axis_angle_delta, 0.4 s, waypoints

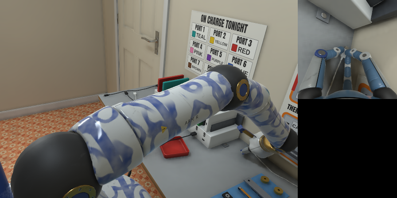R 750 173 799, 41 57 -71, 91 -22 35, 8, tips 0 -17 145, 1 0 143, -14 9 145. Base. Camera 60 -235 1367, 42 77 -47, 89 -46 4

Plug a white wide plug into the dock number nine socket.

position: -1.0 0.1 0.1; rotation: -0.33 -0.47 -0.82 0.1; gripper: 0.5; thumb: 0.0 0.2 -0.1; index: 0.1 0.1 0.1; middle: 0.2 -0.3 -0.1
base: 0.0 -0.1 0.0
